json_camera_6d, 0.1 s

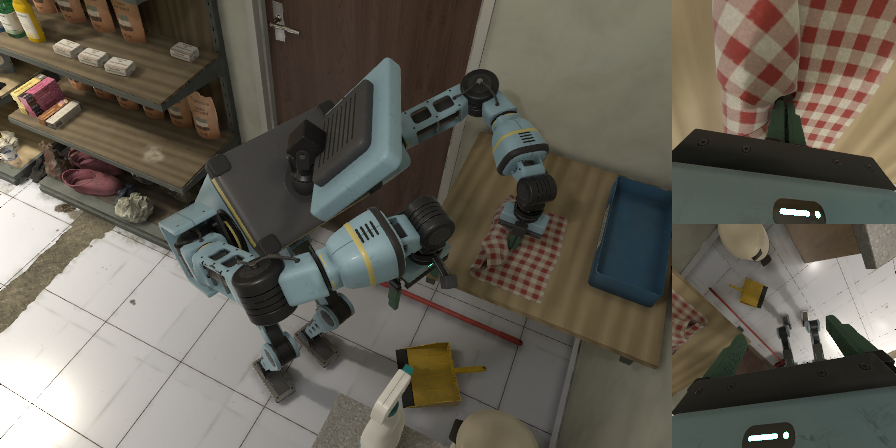R 163 130 1078, 0 64 77, -77 49 -41, 110. L 479 52 1407, 0 64 77, 87 37 -31, 2. Base. Camera 1137, 0 -64 -77
{"right": {"position": [0.163, 0.130, 1.078], "rotation": [0.639, 0.591, -0.492, -0.769, 0.488, -0.413], "gripper": 0.110}, "left": {"position": [0.479, 0.052, 1.407], "rotation": [0.488, -0.668, 0.562, 0.873, 0.373, -0.314], "gripper": 0.002}, "base": [0.000, 0.000, 0.000]}

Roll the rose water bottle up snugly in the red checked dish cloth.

{"right": {"position": [0.163, 0.130, 1.078], "rotation": [0.639, 0.591, -0.492, -0.769, 0.488, -0.413], "gripper": 0.110}, "left": {"position": [0.468, 0.048, 1.411], "rotation": [0.487, -0.673, 0.557, 0.873, 0.376, -0.309], "gripper": 0.014}, "base": [0.000, 0.000, 0.000]}
